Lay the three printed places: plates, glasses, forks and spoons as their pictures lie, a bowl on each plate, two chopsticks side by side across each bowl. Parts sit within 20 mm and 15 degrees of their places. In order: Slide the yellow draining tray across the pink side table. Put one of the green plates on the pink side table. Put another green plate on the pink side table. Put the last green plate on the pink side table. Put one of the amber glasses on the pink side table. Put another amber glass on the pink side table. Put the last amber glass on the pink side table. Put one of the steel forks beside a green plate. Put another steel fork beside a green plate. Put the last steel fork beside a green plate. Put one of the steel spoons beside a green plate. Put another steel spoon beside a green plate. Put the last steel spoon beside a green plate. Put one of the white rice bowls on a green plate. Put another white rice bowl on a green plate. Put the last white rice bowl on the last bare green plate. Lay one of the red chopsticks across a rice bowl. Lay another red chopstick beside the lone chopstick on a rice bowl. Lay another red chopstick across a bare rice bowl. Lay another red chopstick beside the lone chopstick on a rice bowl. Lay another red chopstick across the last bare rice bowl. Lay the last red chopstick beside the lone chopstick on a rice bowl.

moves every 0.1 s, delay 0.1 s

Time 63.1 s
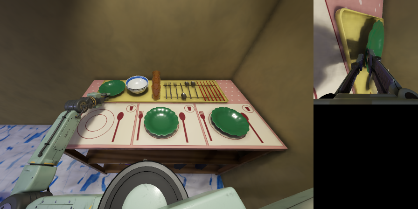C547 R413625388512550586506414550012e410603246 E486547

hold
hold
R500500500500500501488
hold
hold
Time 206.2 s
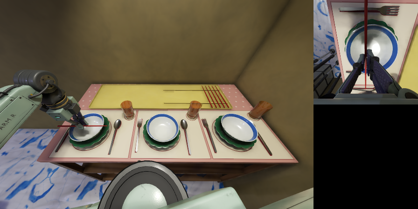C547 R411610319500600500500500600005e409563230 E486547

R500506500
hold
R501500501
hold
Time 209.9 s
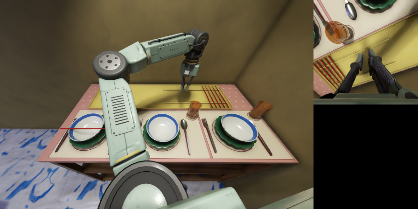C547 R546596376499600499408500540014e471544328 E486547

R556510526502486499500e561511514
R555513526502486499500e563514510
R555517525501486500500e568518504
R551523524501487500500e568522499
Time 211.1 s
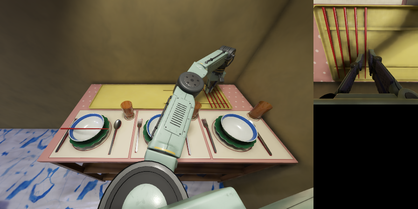C547 R593618395500600500400500501014e530563331 E486547

hold
R500506499
R501513497
R501519497500501500500
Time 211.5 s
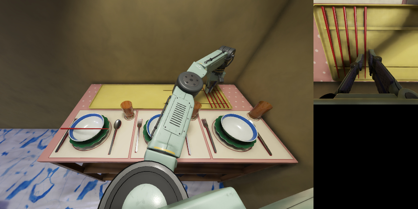C547 R593618395500600500400500501014e530564331 E486547

R500519499
R500517500
R501512500
R501506499
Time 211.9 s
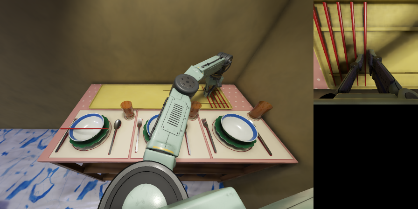C547 R593626395500600500400500501014e528567333 E486547

hold
hold
hold
R500500501500500500486
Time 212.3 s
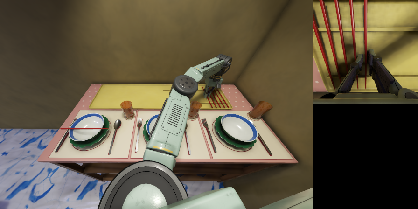C547 R593628394500600500400500502014e527568333 E486547

hold
R500500500
hold
hold
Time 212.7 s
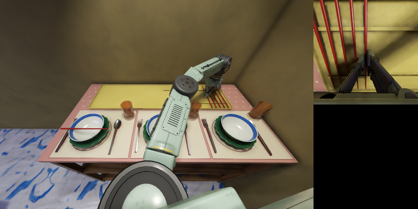C547 R593628395500600500400500502005e527568333 E486547

hold
R500495500
R500486500
R496472499
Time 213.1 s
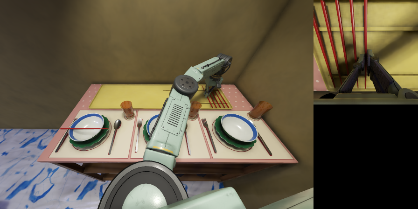C547 R593625395500600500400500502005e528567333 E486547

R490458496500502500500e489476500
R480450492500505500500e473467501
R468451488499508500500
R456459485499511500500
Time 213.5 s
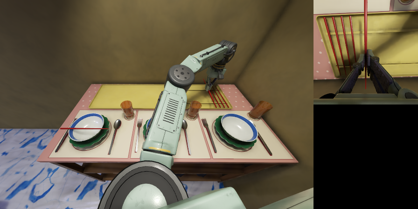C547 R587608392500600501400500507005e521557333 E486547

R447468481499513500500e435474500
R443477479499514500500e434478496
R441482478499514500500e434483491
R440488478498515500500e436489487
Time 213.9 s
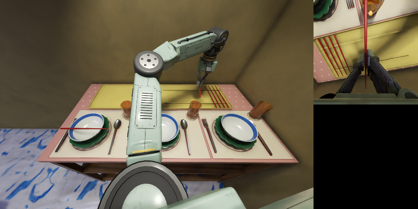C547 R562594383501600501404500528005e487544332 E486547

R439493478498515501500e438493483
R439496478499515501500e441496480
R439498477499515500500e443500477
R437499477499515500500e443503473
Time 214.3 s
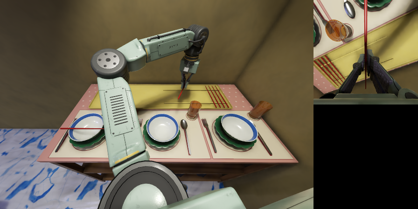C547 R539592375500600501411499546005e467542326 E486547

R438500478499515500500e447505470
R439501478499516501500e450507467
R438501477499516501500e452509464
R440500478499515500500e456512463
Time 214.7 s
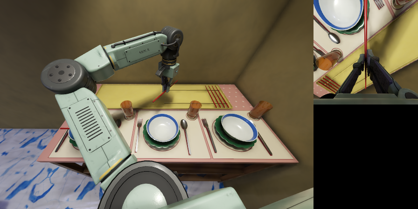C547 R512592365500600501424499565005e443543312 E486547

R439500478499515500500e459513460
R438501478499515500500e463515458
R437500477499515500500e466516456
R438500477499515500500e470513453
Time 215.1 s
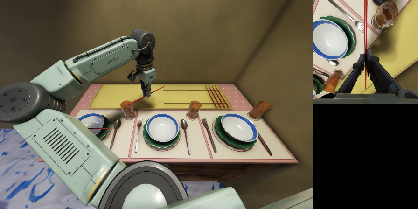C547 R485592355500600501441500580005e425549295 E486547

R440500478499515501500e477501450
R438501478500515501500e481502449
R439502478500515500500e486498448
R439504478500515500500e489502451
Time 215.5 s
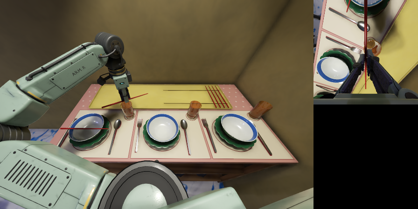C547 R459592346500600500460500592005e414552274 E486547

R441505478500515501500e492503454
R439508478500515501500e495503457
R440511478500515500500e496508461
R443518479500514500500e499505465
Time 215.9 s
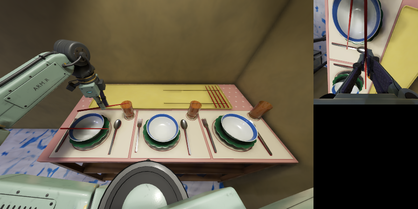C547 R433595336500600500481500598005e410553253 E486547

R446527480500514501500e500506469
R457531484500511501500e499511478
R474533490500507501500
R488529496
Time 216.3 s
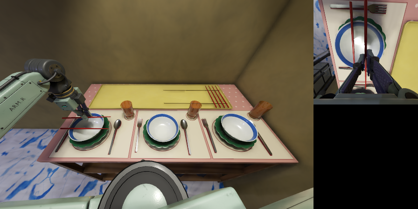C547 R412606328501600500499500600005e409557240 E486547

R497519499500501501500
R500510500
R501503501
R501501501
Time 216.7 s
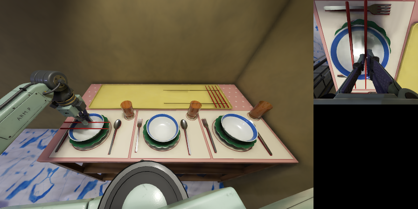C547 R410614328500600500501500600005e408563238 E486547

hold
hold
R500500500500500500510
R500500500500500500508
hold
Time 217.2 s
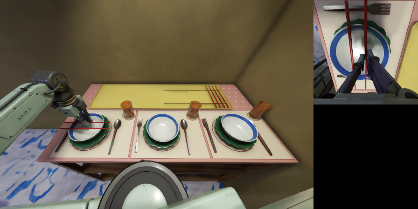C547 R410614328500600500501500600008e408563238 E486547

hold
R500495500
R500487500
R500474500e503484502
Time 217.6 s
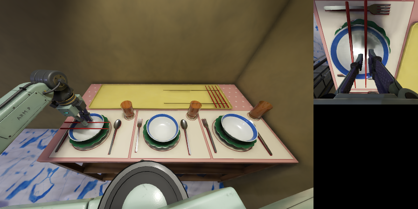C547 R410612328500600500501500600014e408562238 E486547

R500461500e504479504
R500460500e504481504
R500469500e504484503
R500482500
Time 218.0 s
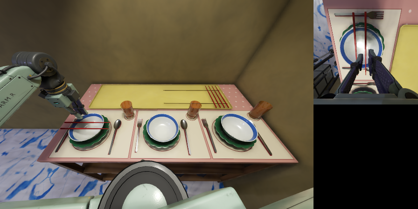C547 R410597328500600500501500600014e409555239 E486547

R500492500
hold
hold
hold
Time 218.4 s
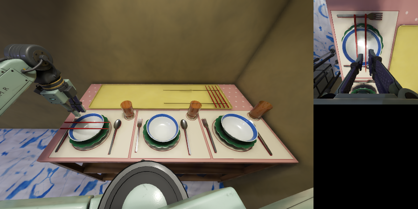C547 R410594328500600500501500600014e410553240 E486547

hold
B500500493
B500500482
B500500468
B500500456
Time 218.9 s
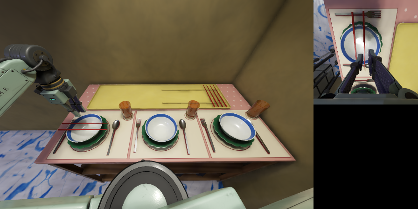C547 R410594328500600500501500600014e410553240 E486547

B500500447
B500500438
B500500431
B500500429
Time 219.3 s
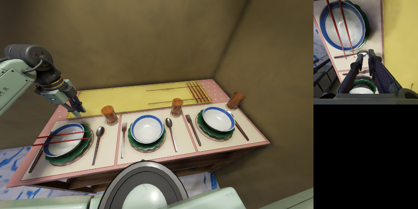C547 R410594328500600500501500600014e410553240 E486547

B500500427
B500500428
B500500433
B500500438
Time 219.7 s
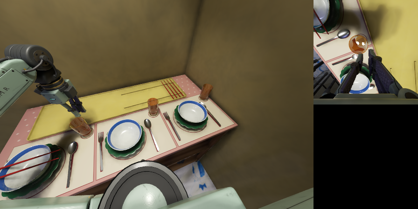C547 R410594328500600500501500600014e410553240 E486547

B500500448
B500500459
B500500470
B500500483
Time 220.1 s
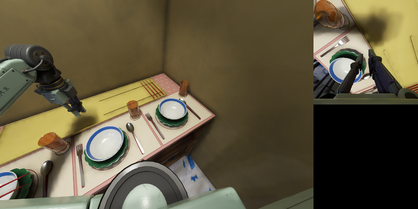C547 R410594328500600500501500600014e411553241 E486547

hold
hold
hold
hold
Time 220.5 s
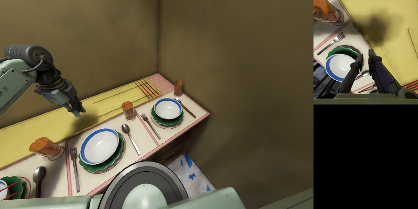C547 R410594328500600500501500600014e410553240 E486547

hold
E505500
E526500
E558500
E588500
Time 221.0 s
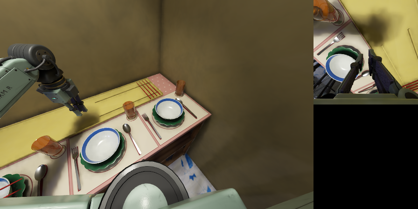C547 R413594331500600500504500600014e411553242 E488547

E605500
E602500
E580500
hold
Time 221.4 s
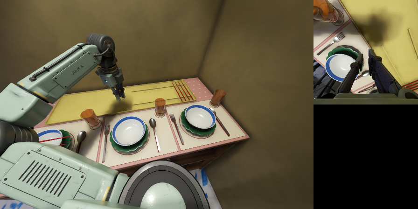C547 R459594357500600500542500591014e422553277 E511547

hold
hold
hold
hold
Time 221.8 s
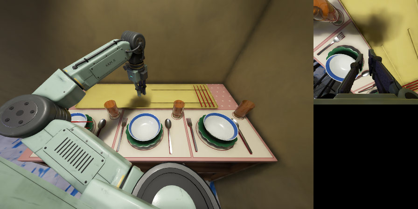C547 R480594362500600500556500583014e430553289 E520547

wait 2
R509496503500494500500
R520491507500487500500
R537491513500477500500
R549493518500469500500e529480531
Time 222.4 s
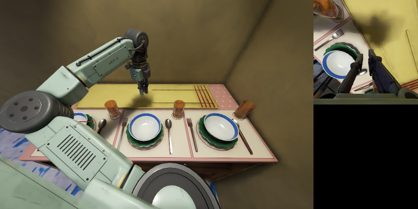C547 R484592363500600500549500587014e433551292 E520547

R556495521500465500500e535478533
R559496522500462500500e539481534
R559498522500462500500e540495538
R558499521501463500500e540502537
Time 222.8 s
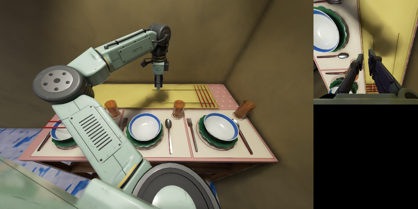C547 R507590372500600499500501600014e447542306 E520547

R558501521501462500500e544498532
R557501521501462500500e547494527
R559502522501462500500e550504529
R558505521501463500500e551511528
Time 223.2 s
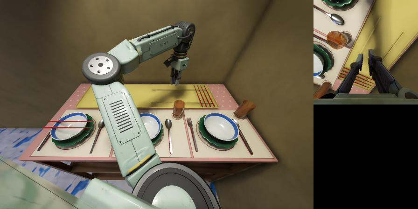C547 R532590381499600500446500584014e467542320 E520547

R556511521501463499500e551509522
R556514521501463499500e554508518
R553521520501466500500e553511514
R550530518501468500500e552516513
